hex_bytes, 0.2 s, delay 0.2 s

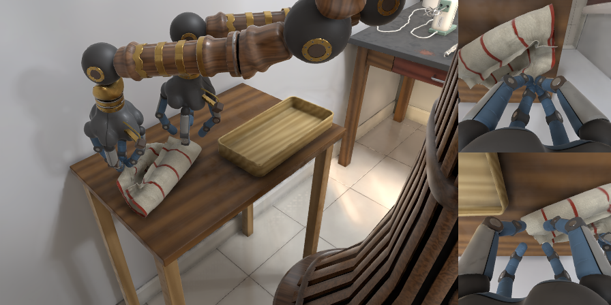R -132 572 854, -12 99 12, -99 -12 3, 54, tips 0 -37 179, 38 0 179, 0 37 179, -38 0 179. L -291 591 749, -11 98 13, -4 13 -99, 0, tips 0 12 181, 14 -1 180, 1 -6 182, -11 2 181. Base. Camera 679, -2 61 79, 100 4 0

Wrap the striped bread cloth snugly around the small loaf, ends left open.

7548AA84D800800800BA58008008007F38007FF8008008008008008007737898E0800800800FFF800800800800800800800800800800800800800800800
